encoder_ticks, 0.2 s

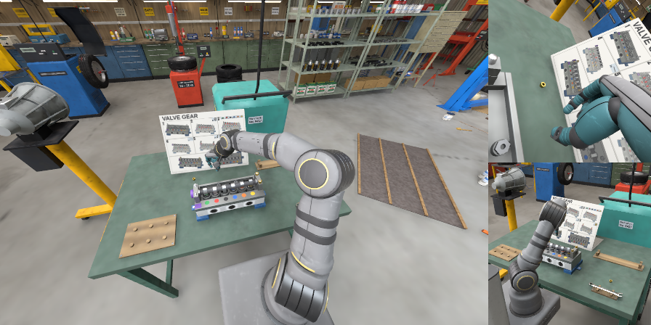R joints 38 29 60 99 -17 32 -16, 532 144 139, -1 0 -100, 79 62 -1, 13, tips 13 21 104, 13 58 105, 5 36 62. Torso joints 536. Base. Camera 19 138 652, 70 -18 -70, -24 -97 0
2485,2382,2734,3175,1851,2411,1871,13,13,21,104,13,58,105,5,36,62,536,0,0,2048

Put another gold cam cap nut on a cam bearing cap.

2292,2479,2615,3061,1768,2400,1942,14,13,21,104,13,57,105,5,37,61,536,0,0,2048
